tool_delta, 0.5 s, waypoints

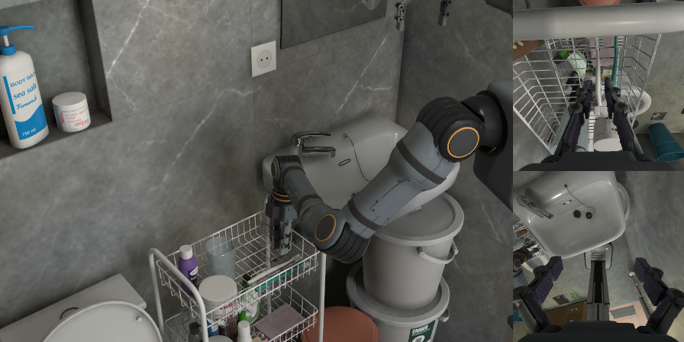R 414 558 1577, 0 100 0, 97 0 23, 106. L 31 1038 1285, -9 99 -7, 59 -1 -81, 20. Camera 1874, -2 53 85, 100 3 0

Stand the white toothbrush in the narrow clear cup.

R500500500 L518500554501508501500
